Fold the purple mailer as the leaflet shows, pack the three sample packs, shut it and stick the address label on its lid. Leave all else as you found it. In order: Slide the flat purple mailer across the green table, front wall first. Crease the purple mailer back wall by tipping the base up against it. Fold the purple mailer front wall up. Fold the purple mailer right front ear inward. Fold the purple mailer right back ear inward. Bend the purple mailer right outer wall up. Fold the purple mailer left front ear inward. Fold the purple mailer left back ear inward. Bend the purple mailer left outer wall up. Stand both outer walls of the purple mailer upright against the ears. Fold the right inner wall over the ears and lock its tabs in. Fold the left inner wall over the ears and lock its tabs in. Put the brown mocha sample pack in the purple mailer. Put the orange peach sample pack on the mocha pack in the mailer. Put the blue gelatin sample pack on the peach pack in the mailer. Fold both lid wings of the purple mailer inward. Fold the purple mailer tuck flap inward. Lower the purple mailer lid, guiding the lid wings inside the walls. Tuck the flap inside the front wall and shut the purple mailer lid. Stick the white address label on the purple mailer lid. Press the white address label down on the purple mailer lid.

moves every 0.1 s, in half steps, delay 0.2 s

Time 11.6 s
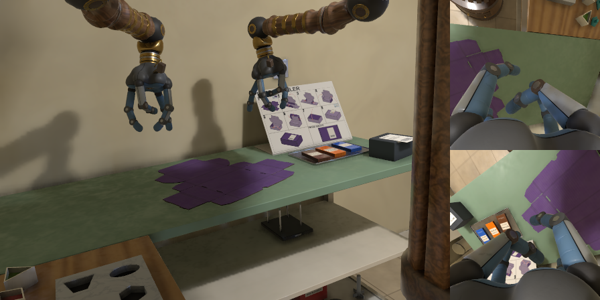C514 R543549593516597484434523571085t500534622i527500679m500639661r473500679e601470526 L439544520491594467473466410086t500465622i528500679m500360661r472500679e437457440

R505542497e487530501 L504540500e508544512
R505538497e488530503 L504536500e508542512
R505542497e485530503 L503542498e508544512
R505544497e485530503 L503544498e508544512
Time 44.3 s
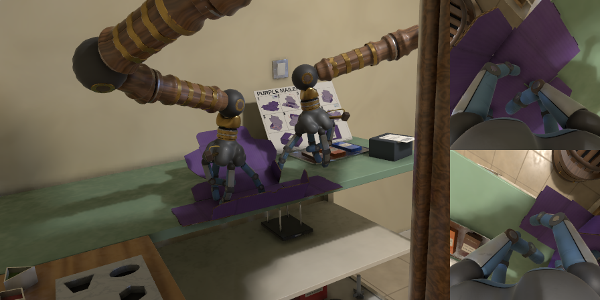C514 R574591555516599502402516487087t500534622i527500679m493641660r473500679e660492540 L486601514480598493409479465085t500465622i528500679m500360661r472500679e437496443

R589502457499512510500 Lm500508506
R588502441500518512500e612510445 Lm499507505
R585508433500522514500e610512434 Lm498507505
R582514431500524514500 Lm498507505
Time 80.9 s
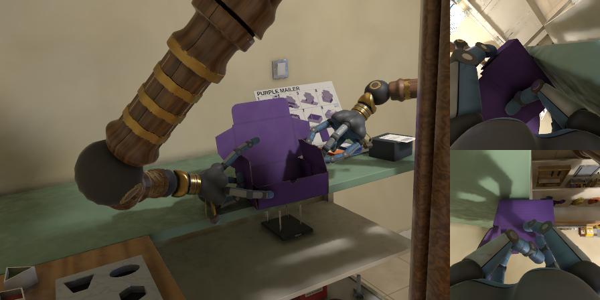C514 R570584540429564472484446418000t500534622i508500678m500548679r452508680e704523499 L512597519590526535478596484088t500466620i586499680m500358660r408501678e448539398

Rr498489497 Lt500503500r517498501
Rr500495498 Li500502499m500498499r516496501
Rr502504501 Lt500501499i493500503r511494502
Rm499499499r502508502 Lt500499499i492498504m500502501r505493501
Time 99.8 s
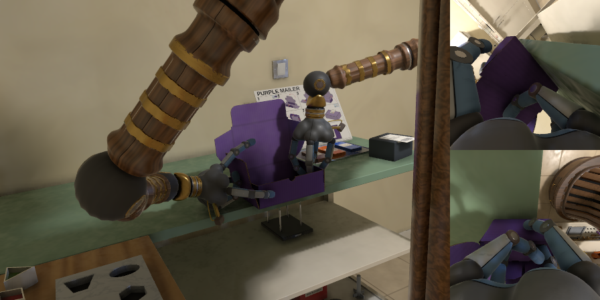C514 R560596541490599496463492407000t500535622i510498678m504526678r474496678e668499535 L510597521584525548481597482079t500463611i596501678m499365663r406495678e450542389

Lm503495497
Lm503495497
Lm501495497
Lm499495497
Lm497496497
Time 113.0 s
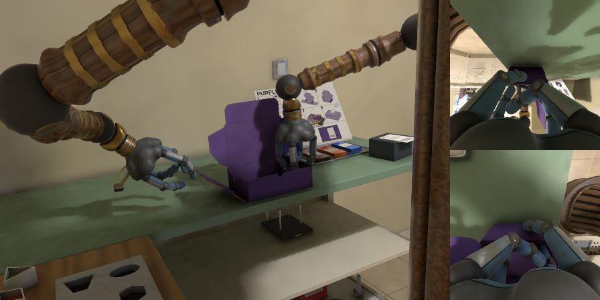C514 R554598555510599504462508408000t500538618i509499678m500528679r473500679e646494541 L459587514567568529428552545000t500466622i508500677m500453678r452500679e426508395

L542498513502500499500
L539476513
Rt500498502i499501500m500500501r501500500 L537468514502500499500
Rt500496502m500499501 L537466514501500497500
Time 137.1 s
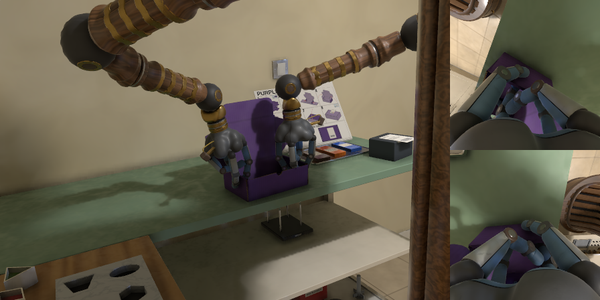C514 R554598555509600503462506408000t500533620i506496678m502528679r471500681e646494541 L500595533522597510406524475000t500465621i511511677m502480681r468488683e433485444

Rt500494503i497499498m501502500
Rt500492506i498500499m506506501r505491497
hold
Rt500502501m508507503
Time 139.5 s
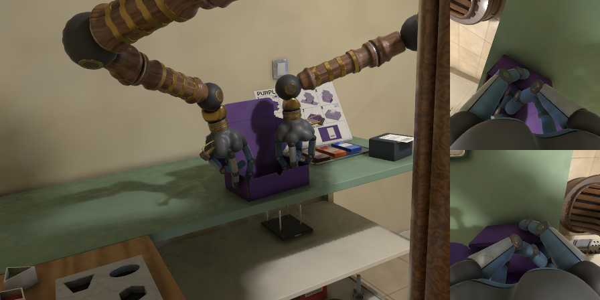C514 R554598555510599503462507408000t500541619i504492678m504530680r473499681e645494541 L500595532520598509405522479000t500465622i509507678m499470682r466486683e434483446

L499500498495526515500
L500500496495526515500
Rt500499500m495495498r503496499 L500500496495526518500i498496499
Rm492491496r505498499 L498502497495526518500i497493498e528480539
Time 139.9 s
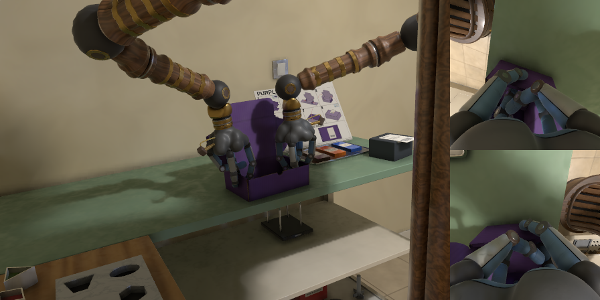C514 R554598555510599503462507408000t500535622i504492677m504531681r473500681e645494541 L499595532513599505401513495000t500465622i509504678m499470682r466488683e437480452

Rt500497499m491490495r506499498 L500504496494526516500i496491497m502501499
Rt500495503i498501499m498498499r507499498 L498504494494520513500i493489495m504502499
Rt500493504m503503501 L497504492497514509500i491488494m506504498
Rt500494504i499501499m504504502r507499498 Li488489492m509506498
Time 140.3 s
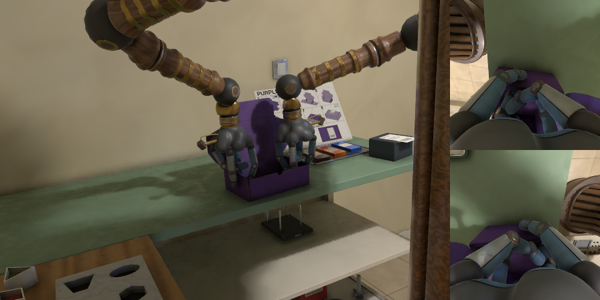C514 R554598555510599504462507408000t500535619i504492677m496524677r473501681e646494541 L499595532501600500402501518000t500465622i510501679m497469682r466494683e442475459

hold
hold
hold
Li508500501m500490500r493500500
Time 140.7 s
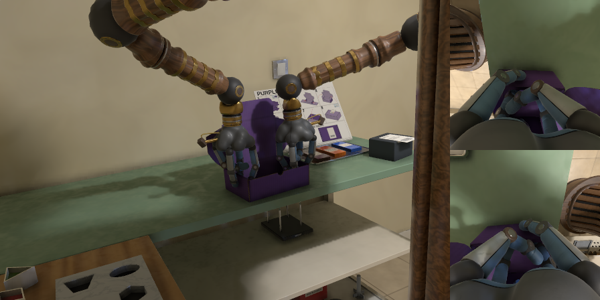C514 R554598555509599505462508408000t500529619i504492676m499526678r473502682e646494541 L499595532498600500403498524000t500465622i511499679m496468682r467494683e443474460

Lm500492499r490500500
Rt500510503m501501501r507499498 Li508500501m500492499
Rt500512500r508499497 Lm501490500r490503501
Rt500511496r508499497 L502500499498500501500i499500500m501491501r495504501
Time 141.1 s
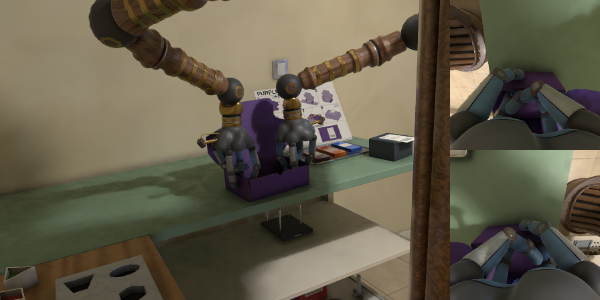C514 R554597555509599504462508408000t500529618i503492676m499526678r473503682e646494541 L499595531498600499403498524000t500466622i516499679m496461681r460493683e443474460

Rt500504497r506500498 Lm502495502r500505501
Rt500497503 Li497500499m500503501r508505501
Rt500494505r504499499 Lm500506500r508504501
Lm499506500r509503501
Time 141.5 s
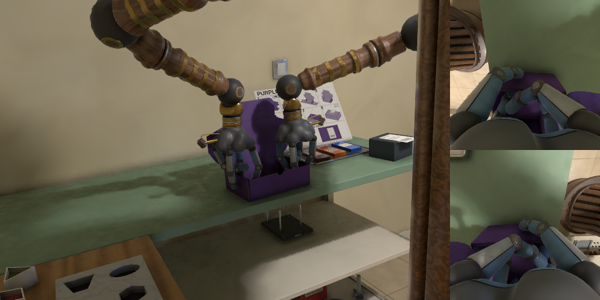C514 R554598555509599504462508408000t500541617i504492676m500527679r476504681e646494541 L499596532497600498403498524000t500465622i517499679m497453682r454495684e444475461

Lr512502498
Rt500498501 L498500497r516501495
Rt500498501 Lm500501500r513501495
R503502498500500500500t500495501r505498498 Lr508502496
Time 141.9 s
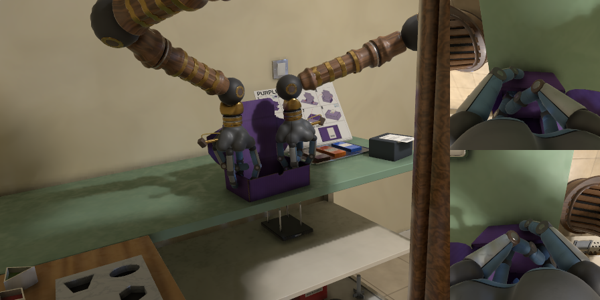C514 R554598555509599504462508408000t500536620i504493676m500527679r476505682e646494541 L499595532497600499403498524000t500465622i516499679m496459682r461495685e444474461

R504502500498500501500t500493505r506499498 L501500497497500507500r502504498
R504502500499500503500t500492507r507500498 L503500498493502512500r498507498
R506502501498500504500t500493504 L507502500490504518500r495509499
R506504501498500504500t500496503 L510504501487506525500r493511501
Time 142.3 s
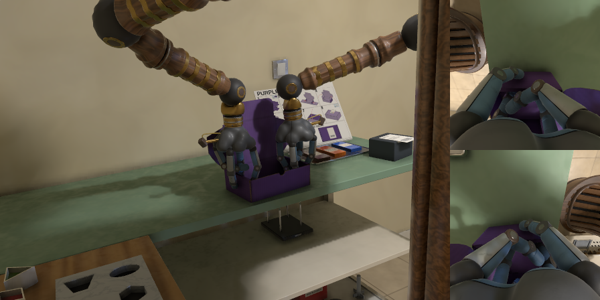C514 R554598555509600504463507408000t500532618i503492676m500527679r476505682e646494541 L499596532495600497403495525000t500466622i516499679m496460682r465492682e445474462

R506504501498502504500 L511504502485508529500m500501500r493510503e577496567
R506504501498502504500t500510503 L511504502484508527500r499506502
R506504501498500504500t500511500 L508504502488504522500r506500501
R503502498498500504500t500511500 L504504500491502515500i497498500m503502499r508493501
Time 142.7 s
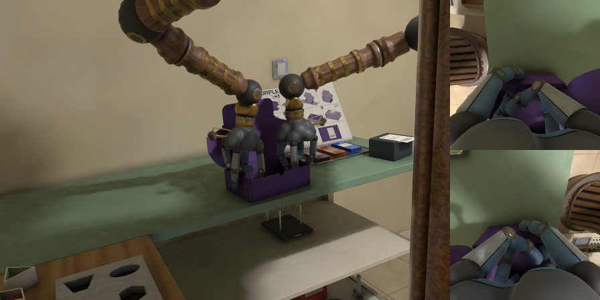C514 R554598555506600502462504408000t500529619i503492676m500527679r478507682e648495541 L501596532477597488407482531000t500465622i516500679m495459682r456501684e456473472

Rt500507501 L501502497495502508500i494497499m504503499r509487500
R503500498t500500501 Li491495497m505504499r512487497
Rt500495503 Li489494495m507505499r506493497
Rt500493504
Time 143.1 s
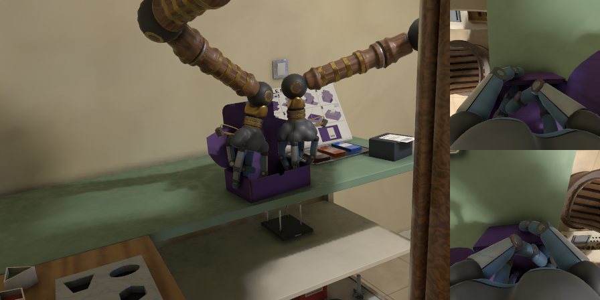C514 R554598555503600501462502408000t500542621i503493676m500527679r478508681e650496540 L501596532469594484409475534000t500465622i518501681m495459682r464491685e464473479

Rt500493504 Li498498497m506511497r508513497
Rt500491509 Li499498498m507508501r513513497
Rt500490508 Li499496498r512513498
Rt500490508 Li495493496m505506501r511513498
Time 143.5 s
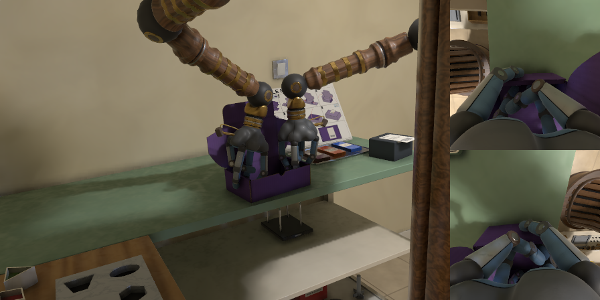C514 R554598555503600501462502408000t500535621i503493676m500527679r478507681e651496540 L501597532469594484409476534000t500465622i518502680m495461682r470490682e464473479

Rt500494506 Li491491494m504506500r513513496
Rt500498505 Li486489493m504506500
Li485488492m504505500
hold
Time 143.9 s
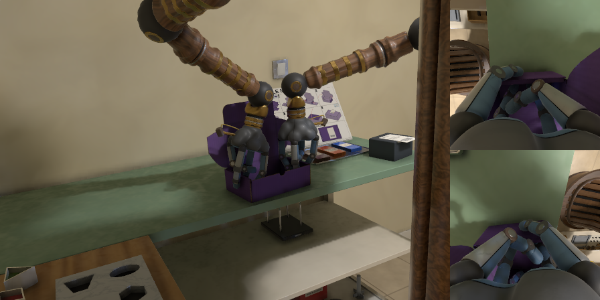C514 R554597555503600501462502408000t500529620i503492676m500527679r478507682e650495540 L502596532469594484409476534000t500465622i520501680m499464684r475494682e465473479

Rt500506497 Li497500499
Rt500507494 Li496502500m503504500
Rt500508492 Li495502500m504504500
Rt500502501 Li493499498m504504500r509508496
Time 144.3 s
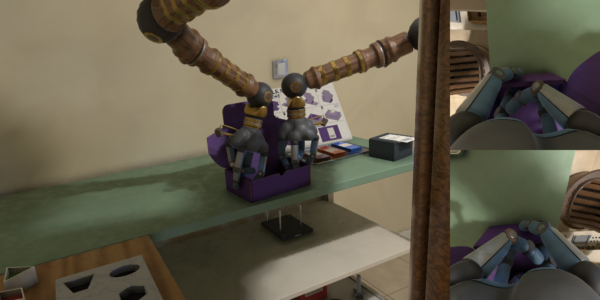C514 R554598555503600501462502408000t500534619i503493676m500527679r479508681e651495540 L501597532469594484409476535000t500466622i517500679m501467685r477497682e464474478

Rt500498506 Li491497496m504504500r510508496
Rt500496507 Li490494494m497503497r506501496
Li492492494m496513494r508502495
Li493490495r510502494
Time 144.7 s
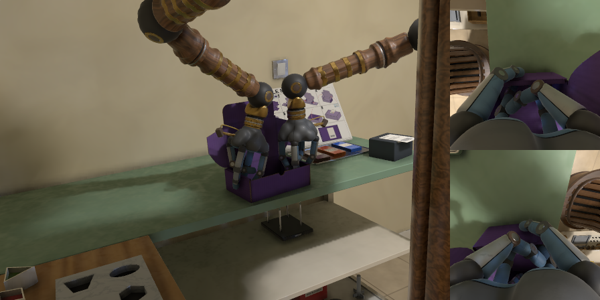C514 R554598555503600501462502408000t500537619i503493676m500527679r479508681e651496540 L502597532469594484409476534000t500465622i517502681m503470686r478499682e465473479

Rt500497503 Li493489494r514505492
Rt500494504 Li491490494r517506491
Rt500492507 Li490491494r516508492
Rt500492506 Li489494494m500506498r514510493
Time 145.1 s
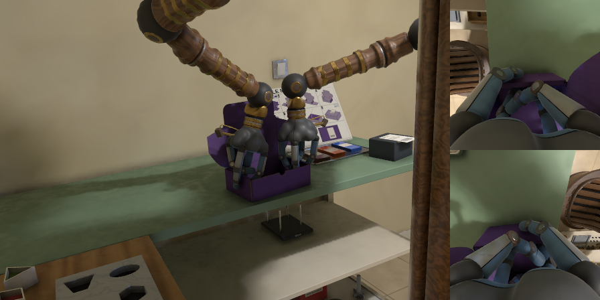C514 R554598555503600501462502408000t500535618i503493676m500527679r479508681e651495540 L501597532469594484409475534000t500466622i517498679m498477682r481498679e464473479

Rt500495505
Rt500498504
hold
hold
Rt500507504 L498500497502498496500
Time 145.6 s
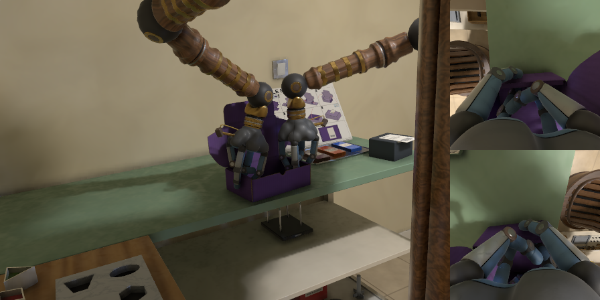C514 R554598555503600501462502408000t500529619i503492676m500527679r479507681e651495540 L501597532469594484409476535000t500465621i517498679m497479681r482499679e464473479

Rt500510502 L495498496507496488500
Rt500510501 L492496495513494480500i497502500m500505498r501501500
Rt500504499 L492496495518492472500i496503500m499507497r502502500e436506448
Rt500498499 L491496494517492468500i495504500m499508496r503503499e428506437
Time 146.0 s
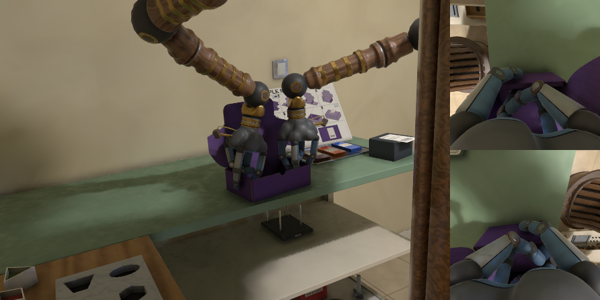C514 R554598555503600501462502408000t500538620i503493676m500527679r479508681e651495540 L501597532475596487408480533000t500466622i517498679m497480681r482499679e461474476

Rt500495502 L493496493517494468500i494502499m499508496r505504498
L494498494514494474500i495500498m498508495r507505496
L495498496510496482500t500501499i497496497m498509495r509505494
Rt500496503 L500500496506498491500
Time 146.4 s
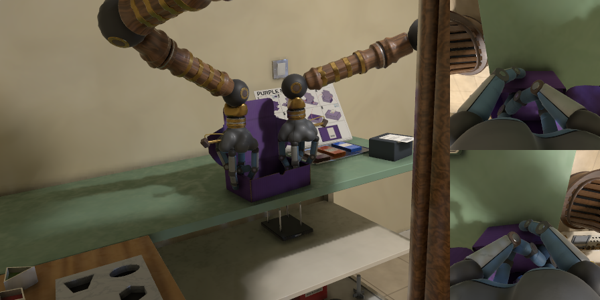C514 R554598555503600501462502408000t500537620i503492676m500527679r479508681e651496540 L501597532497600498404498527000t500466621i514503680m495484679r480500680e447475464

Rt500494504
Rt500493505 L499498498t500499503i502496501r503500500
Rt500492506 Lt500499505i503494501r504499499
Rt500492506 Lt500500501i504492500r506500498
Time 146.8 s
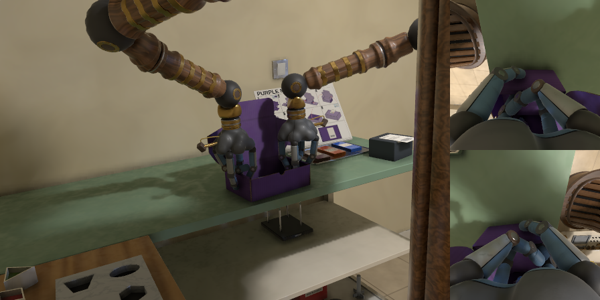C514 R554598555503600501462502408000t500534618i503492676m500527679r479508681e651496540 L501597532503600502403502526000t500466619i514502678m493487677r481500679e442476458

Rt500494504 Lt500502498i502491499r509501496
L501502497t500504501i500493499r510503495
L501506497t500505502i497496499r511505494
L501510497501500497500
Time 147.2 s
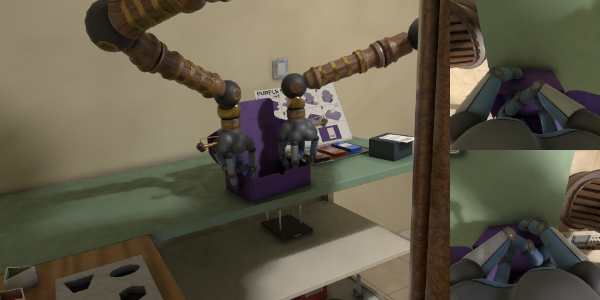C514 R554598555503600501462502408000t500528617i503492676m500527679r479507681e651495540 L500597532503600502403502526000t500467619i519497679m493486678r482498680e442477458

L502514496t500497503i495504499r501502499
L501520494502498499500t500494503i493505499r501502499
Rt500511501 L501526494502498499500t500492505i490506498r501503499
Rt500512501 L503530493t500495508i490503496r502503498
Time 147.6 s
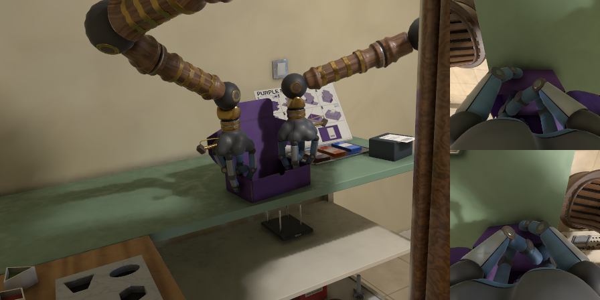C514 R554598555503600501462502408000t500527618i503492676m500527679r479507681e650495540 L501598532504600502404503526000t500467619i518500680m493487677r482499679e441478457

Rt500511500 L506534491502500499500t500499512i492499496r504505498
Rt500506497 L510538489t500506512i498494497r505508497
Rt500499502 L507538488e513520509
Rt500495504 L507538488499500503500e514520510
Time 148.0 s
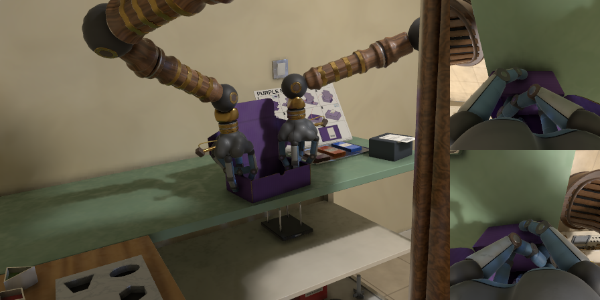C514 R554598555503600501462502408000t500540618i503492676m500527679r479508681e650496540 L500599532507600504403506526000t500459618i511505677m493478680r482498679e441480456

Rt500494504 L505538490t500509507i508490503r501501501e513520509
Lt500509507i511487505r502502502
Rt500496502 Lt500509507i513487505r503502501
Rt500496503 Lt500509515i508488503r504502500
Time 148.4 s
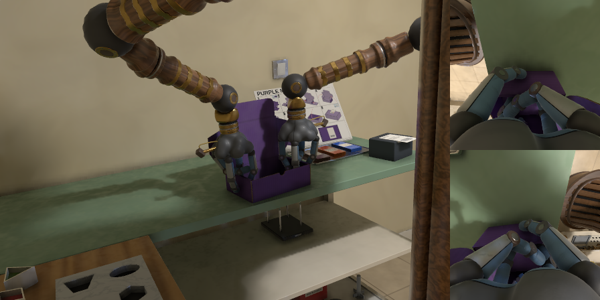C514 R554598555503600501462502408000t500536621i503492676m500527679r479508681e650496540 L501599532507600504404506526000t500463613i515502678m493484678r482500679e441480456

Rt500499503 L501528490t500510525i500492500r505502498
Rt500499503 L502522489t500511533i490499497r504502497
Rt500497500 L501516490
Rt500495502 L501508490
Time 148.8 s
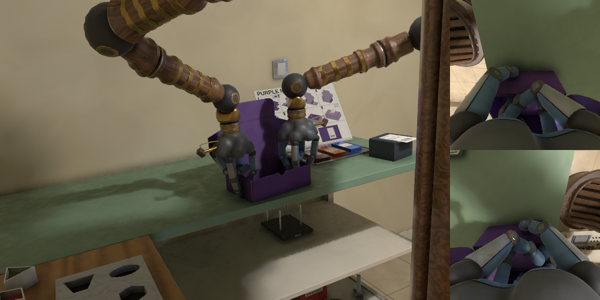C514 R555598555503600501462502408000t500535619i503492676m500527679r479508681e650495540 L501599532506600504404505526000t500466610i526493683m493488677r482501681e441479456

Rt500494503 L500506493t500502509r501498497
R502500499t500496503 L496506493t500503508r500497498
R495500496 L489504490t500503505r501496497
R486498490500502500500 L482502487502502499500t500504506r502499499
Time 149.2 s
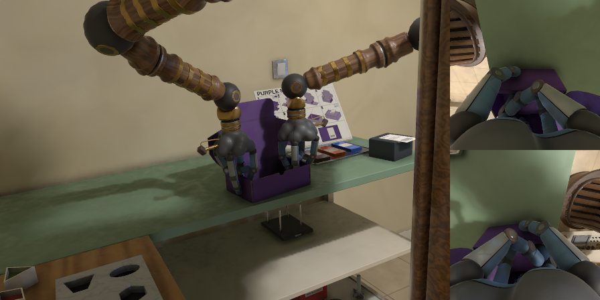C514 R554598555503600501462502408000t500530617i503492676m500527679r479508681e650495540 L501598531505600503403504526000t500466619i523496683m494488676r482500679e441478456

R475496480500504500500 L471498485502504499500t500504507i495498498r503501500
R468492476500504500500t500509505 L461496484500506500500t500502507i497499498m502506497e484490482
R464490473500506500500t500511501 L459494484500506500500t500497502
R465490475500506500500t500511497 L459492484500504500500t500495501r507502497
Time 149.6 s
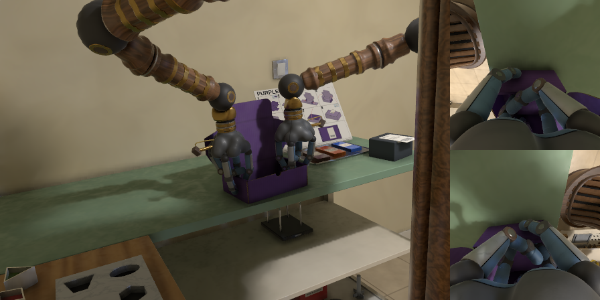C514 R552598553503600501460502408000t500529618i503492676m500527679r479507681e648496540 L498598530506600503404504527000t500468621i520495682m492487677r479499680e438478453

R465490475500504500500t500504496i498501499 L460492483500504500500t500495495i495499498r510503496
R468492476500506500500t500497502 L461492484500506500500t500498491i493499497r512504494
R467492474500506500500t500494504e462500500 L463492486500506500500t500500496m501508496r513505493
R468492476502504499500e462498500 L464490485500504500500t500501501r514505492
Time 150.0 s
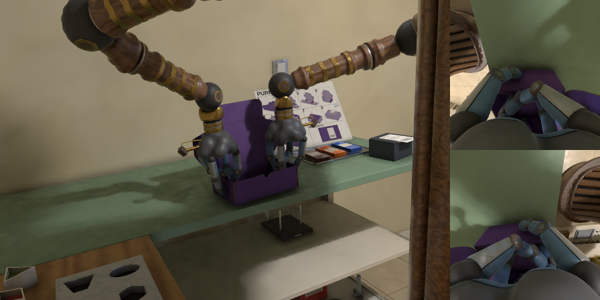C514 R542596547503600500457502410000t500541618i503492676m500527679r479508681e642497541 L488596526506600503405505532000t500464620i520495681m493486677r481499680e434475448

R475492480502504499500e471500500 L471492488500502500500
R483496485500504500500e480504499 L477494491500502500500
R493498493 L490496495
hold
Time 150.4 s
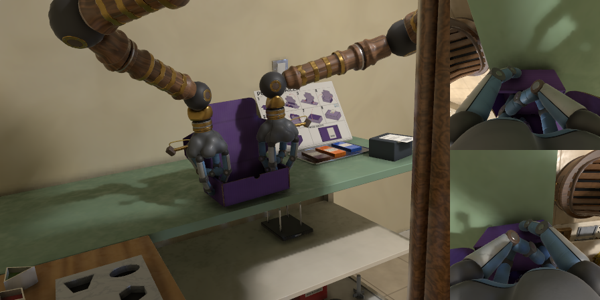C514 R536594543504600501453503412000t500535622i503492676m500527679r479508681e635497541 L481595524507600503407505535000t500466620i521496681m493487676r482500679e431474443

Lt500500502r500499500
Lt500500501r501499500
Lr502499499
Lr505500498 B505500495
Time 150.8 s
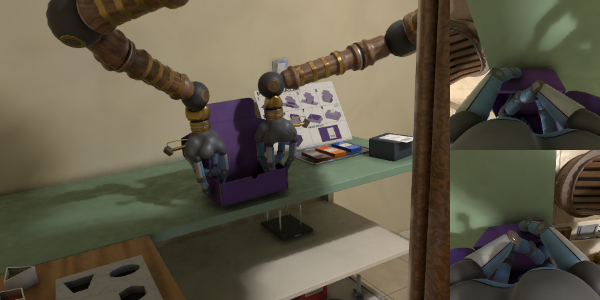C514 R535594542504600501453502412000t500535622i503492676m500527679r479508681e634497541 L480595523506600503407505536000t500466620i520496681m493487676r481500680e430473442

R502498499 Li495498498r507501496 B515500485
L501500502r510501495 B525500475
B531500468
B533500466
